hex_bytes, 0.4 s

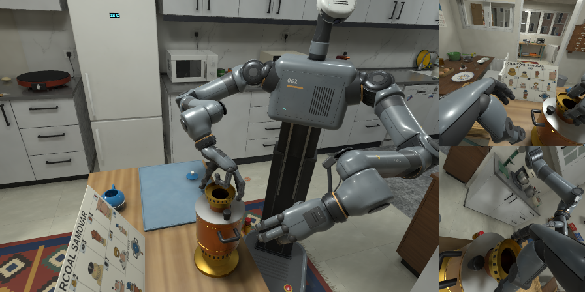R 27 489 643, -10 96 -28, 94 -1 -35, 96, tips 17 -13 122, 29 107 123, 6 107 125, -13 40 66. L 149 457 474, -38 77 51, 80 0 60, 60, tips 16 -9 124, 27 -85 125, 6 -86 124, -13 -41 66. Base. Camera 781, 2 47 88, 100 -5 0

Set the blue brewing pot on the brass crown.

7887CF65C8017FF8380008008008008008008008008008008008008008008008008008008005EB800800800800800800800800800800800800800800800
